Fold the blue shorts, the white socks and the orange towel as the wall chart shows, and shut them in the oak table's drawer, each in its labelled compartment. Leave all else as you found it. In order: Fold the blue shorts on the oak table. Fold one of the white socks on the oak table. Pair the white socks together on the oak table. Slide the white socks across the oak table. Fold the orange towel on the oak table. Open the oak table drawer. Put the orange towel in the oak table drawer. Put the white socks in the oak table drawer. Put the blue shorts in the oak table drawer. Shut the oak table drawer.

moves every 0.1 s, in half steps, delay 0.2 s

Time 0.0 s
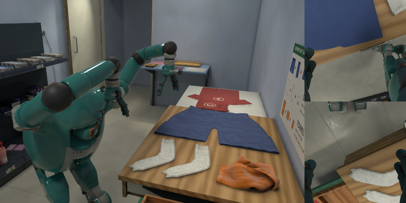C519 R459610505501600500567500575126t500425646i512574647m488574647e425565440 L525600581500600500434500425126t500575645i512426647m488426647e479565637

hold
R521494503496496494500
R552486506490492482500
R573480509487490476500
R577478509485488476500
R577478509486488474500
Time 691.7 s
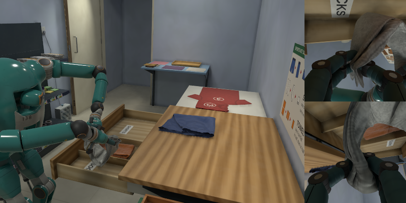C519 R456645510542561567418495556000t500493646i512504647m488506647e362608442 L426655524501545411598483492000t500508646i512496647m488496647e416590642

R497550503489492500500 L508530497505494518500
R497532501493496501500 L504520500504496511500
R500510500
L500500500502500501500
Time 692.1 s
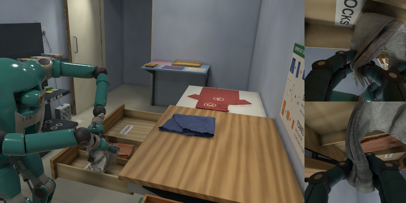C519 R455657510538566565414500551000t500493646i512504647m488506647e363611445 L427662524498549413600498497000t500508646i512496647m488496647e418590636

hold
hold
hold
L500500500
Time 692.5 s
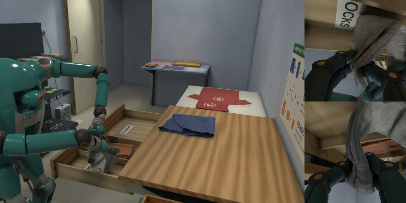C519 R455658510538567564414500551000t500493646i512504647m488506647e364612446 L427663524497550414600500497000t500508646i512496647m488496647e419589635

hold
R500502500501502503500 L495502502498506495500
R500506500504504506500 L488502503498512490500
R500508500506504507500 L485504504499514488500
R500506500504506506500 L485502504499516488500
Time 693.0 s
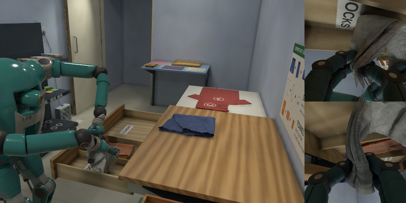C519 R455658510538567564414499552000t500493646i512504647m488506647e364612446 L427663524497550413600498495000t500508646i512496647m488496647e419589635

R500506500503506508500 L487502505499516488500
R500506500505506509500 L487500505499516488500
R500508500506504507500 L484504506500514489500
R500510500503504508500 L485504504499514488500
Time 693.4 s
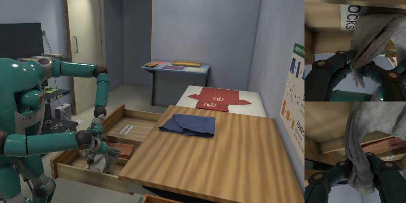C519 R455660510536567565417492555000t500493646i512504647m488506647e364612447 L423663525491550414598488483000t500508646i512496647m488496647e419588635

R503514499504508511500 L492510503499514488500
R507518499506510511500 L497518501500514489500
R508522497505510513500 L500520500503514488500
R508522497505508513500 L498520499503512488500
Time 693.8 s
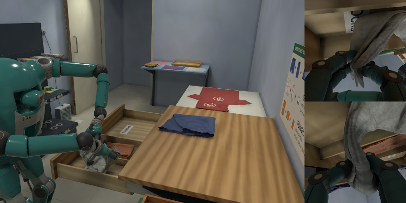C519 R455662510535567565421484559000t500493646i512504647m488506647e365613448 L421665526486550415594480473000t500508646i512496647m488496647e419587634

R507520499505508513500 L498522499500512489500
R507520499504510511500 L498522499500512491500
R505512498501506507500 L500512500501508494500
R501506498501502503500
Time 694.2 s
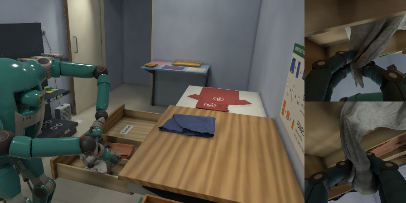C519 R457667509533568566427474563000t500493646i512504647m488506647e366615451 L420670526482552417589473464000t500508646i512496647m488496647e420588630

hold
hold
hold
L507498499504494506500e502486490
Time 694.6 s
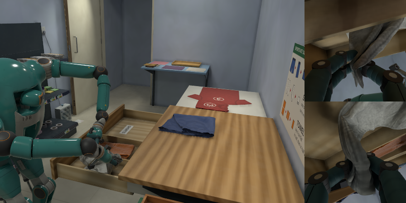C519 R457668509533568565429473564000t500493646i512504647m488506647e367615452 L420671526481553417588471462000t500508646i512496647m488496647e421588629

L512494497505490513500
L516490494506488516500
R500502500 L513492495508488517500
L516488494508488517500
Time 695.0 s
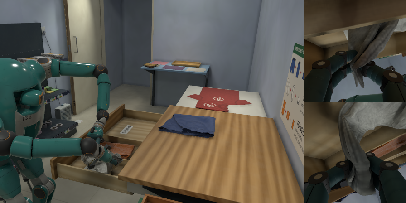C519 R457668509533568565429473564000t500493646i512504647m488506647e367615453 L422670526482554418591477465000t500508646i512496647m488496647e421586627

L515490496508488517500
L513492495508488517500
L513492495508490517500
L516494494508488517500
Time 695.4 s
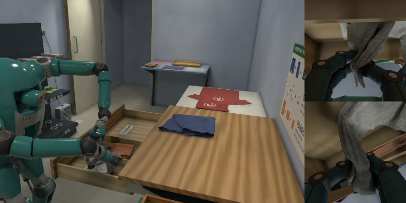C519 R457668509533568565429473564000t500493646i512504647m488506647e367615453 L425668525482556419596491473000t500508646i512496647m488496647e422581624

L518498495508486517500
L518500495508486517500
L518500495508488517500
L519498493506486516500
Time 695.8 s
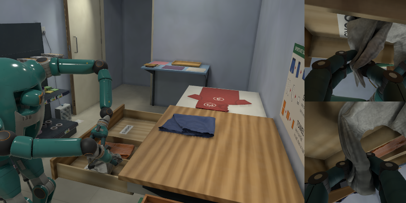C519 R457668509533568565429473564000t500493646i512504647m488506647e367615453 L429667524483559421598504482000t500508646i512496647m488496647e423577619

L517500492508486517500
L519502493508486517500
L519500493508486517500
L518502495508486517500
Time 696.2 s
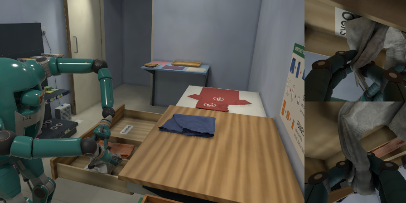C519 R457668509533568565429473564000t500493646i512504647m488506647e367615453 L432667522483560422598516491000t500508646i512496647m488496647e423575614

L519498493508486517500
L516504494509486515500
L516506494507486514500
L516508494507486514500
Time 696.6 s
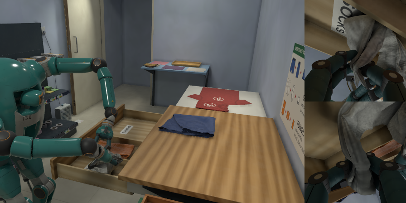C519 R457668509533568565429473564000t500493646i512504647m488506647e367615453 L436667521483563424596529503000t500508646i512496647m488496647e423572609

L518508495509486515500
L516508494509486515500e499504487
L516508494507484514500e501510494
L517508497507484514500e501508494
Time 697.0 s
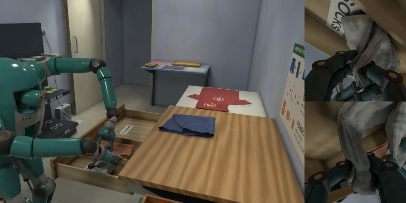C519 R457668509533568565429473564000t500493646i512504647m488506647e367615453 L440669520484566426591539515000t500508646i512496647m488496647e423572603

L516506494509484515500e499506488
L516510494509484515500e499510487
L517512492509484515500e499514487
L518516495509484515500e500518485
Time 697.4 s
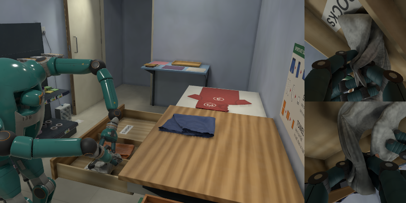C519 R457668509533568565429473564000t500493646i512504647m488506647e367615453 L443671519486568428583547528000t500508646i512496647m488496647e423574601

L518512495507486514500e498514486
L510506498505490509500e500508491
L503504499
hold
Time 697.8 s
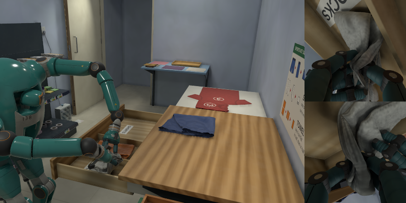C519 R458668509533568565429473564000t500493646i512504647m488506647e367615453 L447673517486571431575554539000t500508646i512496647m488496647e423577598

hold
L502500501502496505500
L503500499505490509500
L503500499505488509500e499498497
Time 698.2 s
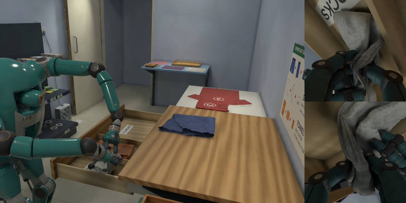C519 R457668509533568565429473564000t500493646i512504647m488506647e367615453 L447674517486571431574554541000t500508646i512496647m488496647e423577598

L503500499505490509500
L504500500504490511500
L503500499504490511500e501500498
L502500501504492506500
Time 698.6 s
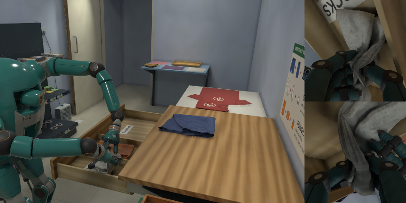C519 R457668509533568565429473564000t500493646i512504647m488506647e367615453 L448674517486572432566557548000t500508646i512496647m488496647e422576597

hold
hold
L500502500
hold
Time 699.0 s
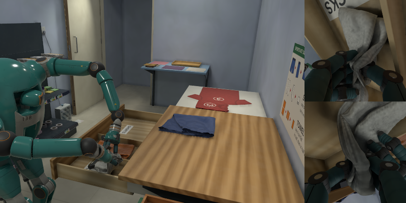C519 R457668509533568565429473564000t500493646i512504647m488506647e367615452 L448674517487573433562559552000t500508646i512496647m488496647e422576597

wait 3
Lt500479488i500516491m500517491
Lt500494495i500502496m500503496
Lt500508499i500489499m500489499
Lt500512500i500486500m500486500
Lt500513501i500485500m500485500
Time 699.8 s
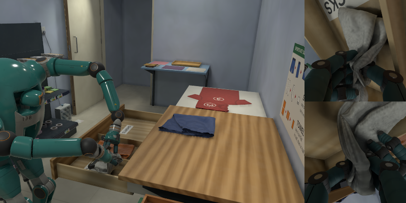C519 R457668509533568565429473564000t500493646i512504647m488506647e367615452 L448674517487573433562559552000t500508645i512496647m488495647e422576596

Lt500507501i500492501m500492501
Lt500502500i500498500m500498500
hold
Li500501500
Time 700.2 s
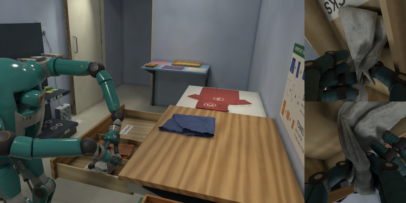C519 R457668509533568565429473564000t500493646i512504647m488506647e367615452 L448674517487573433562559552022t500520645i512481646m488481646e422576596

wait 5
L500496504
L500490509
L503486512e503492519
L502486514e504494521
L502486514e503492519
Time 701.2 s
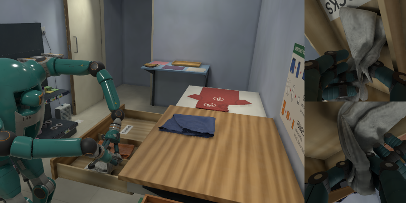C519 R457668509533568565429473564000t500493646i512504647m488506647e367615452 L448672518487573433562559552022t500520645i512481646m488481646e423575597

L503486512
L501486512
L503486512
L503484512
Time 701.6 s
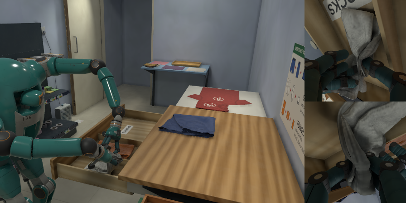C519 R457668509533568565429473564000t500493646i512504647m488506647e367615453 L449669521487573433562559552022t500520645i512481646m488481646e423573601

L503484512
L501480518500498504500
L499472522499496506500
L498466523499494508500
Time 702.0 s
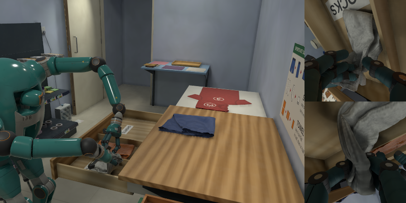C519 R457668509533568565429473564000t500493646i512504647m488506647e367615453 L450666524487573433561559552022t500520645i512481646m488481646e423570604

L498464523499492508500e497474536
L498464523500492509500e497476536
L498462523500492509500e495472531
L497462525499492508500e493472530
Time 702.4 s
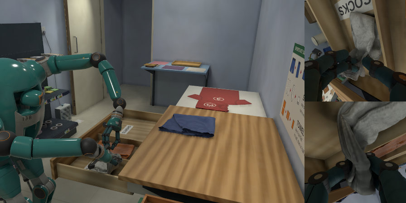C519 R457668509533568566429473564000t500493646i512504647m488506647e367615453 L449659529486572432555563555022t500520645i512481646m488481646e422565610

L498464523499492508500e491478533
L499476517499494506500
hold
hold
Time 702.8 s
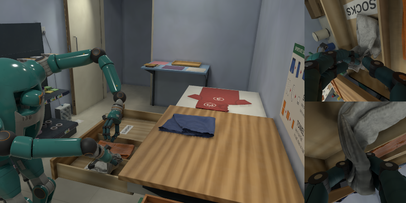C519 R457668509533568565429473564000t500493646i512504647m488506647e367615453 L449652534486571431549566558022t500520645i512481646m488481646e421559617

hold
hold
hold
L484498506511492505500t500502500i500498500m500498500
L469496510522486510500t500510500i500489500m500490500
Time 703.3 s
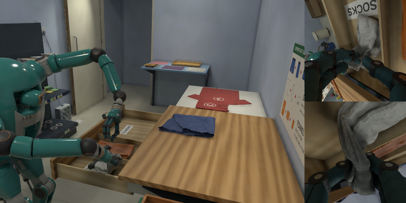C519 R457668509533568565429473564000t500493646i512504647m488506647e367615453 L449651535486571431547566558022t500520645i512481646m488481646e421558618

L462492511526484510500t500518500i500481500m500481500e485444476
L461496513526482510500t500519500i500481500m500481500e484448473
L463496514526482510500i500487500e482448468
L466496511525484509500e482454463
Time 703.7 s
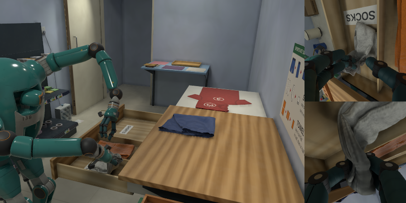C519 R457668509533568565429473564000t500493646i512504647m488506647e367615453 L445650536487577437540562567033t500526645i512475647m488476647e419550615

L481496507515490505500
L494498504
Lm500499500
hold
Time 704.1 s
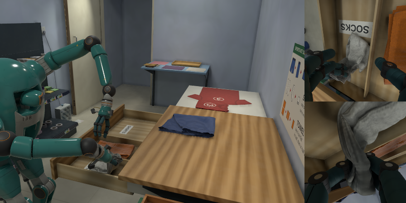C519 R457668509533568565429473564000t500493646i512504647m488506647e367615452 L437649539490586451527550582065t500542645i512460647m488460647e415541608

hold
L508504493500514496500m500501500e506514501
L517510488498528490500t500495500i500504500m500504500e514530504
L523512488497532488500t500498500i500502500m500502500e515536505
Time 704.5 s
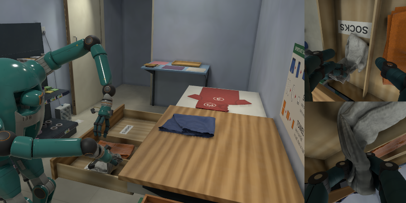C519 R457668509533568565429473564000t500493646i512504647m488506647e367615452 L437649540489586451527550582065t500542645i512459647m488459647e415541608

L524512491498532486500t500493500i500505500m500505500e515536507
L523510488498532486500t500501500i500501500m500501500
L520514489497532488500t500501500m500499500
L521512488497532488500i500499500
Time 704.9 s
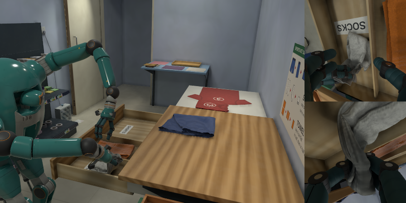C519 R458668509533568565429473564000t500493646i512504647m488506647e367615453 L441651537486587452549548573059t500538645i512462647m488462647e418548609

L521510488497532488500m500499500
L521512488497532488500i500499500
L521512488497532488500
L521512488497532488500
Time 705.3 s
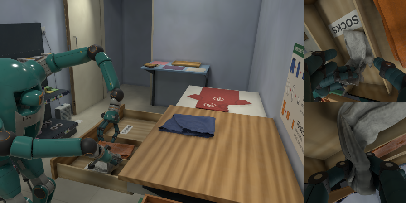C519 R457668509533568565429473564000t500493646i512504647m488506647e367615453 L446654535483587455569544558060t500539645i512462647m488462647e420555607

L521510488498532486500
L521510488498532486500
L521510488497532488500
L523514488497532488500
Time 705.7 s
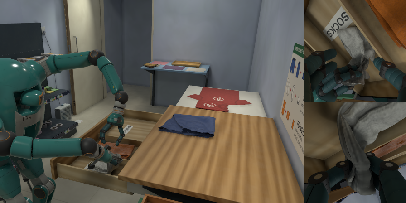C519 R457668509533568565429473564000t500493646i512504647m488506647e367615453 L450657532480588457584538539060t500539645i512462647m488462647e422561604

L521512488497532488500
L521512488499532488500
L521512488497532488500
L521512488497532488500
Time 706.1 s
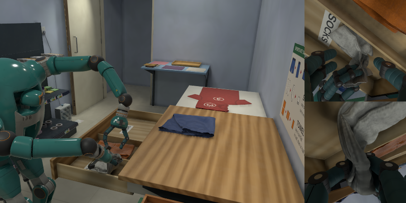C519 R457668509533568565429473564000t500493646i512504647m488506647e367615453 L455659530478589460594530516060t500539645i512462647m488462647e422568600

L521510488498532486500
L521510488498532486500
L519514487497530488500
L510520487499518493500
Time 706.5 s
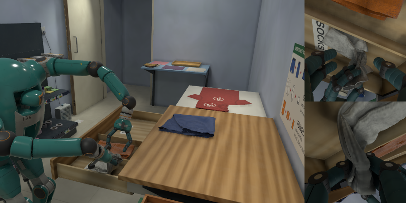C519 R457668509533568565429473564000t500493646i512504647m488506647e367615453 L459662527477591464597521492060t500539645i512462647m488462647e422576593

L499524488
L493526490
L493528490
L493528490
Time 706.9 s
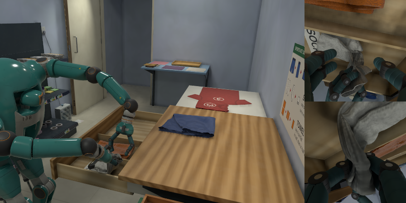C519 R457668509533568565429473564000t500493646i512504647m488506647e367615453 L461665525478592467596516478060t500539645i512462647m488462647e420582588

L494528489
L495528491
L493528490
L493528490
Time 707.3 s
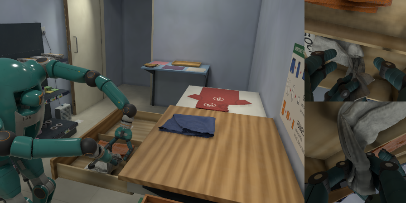C519 R457668509533568565429473564000t500493646i512504647m488506647e367615453 L460671523478592467596516479060t500539645i512462647m488462647e419587585

L493526490
L494516495
L492506499
L495498502
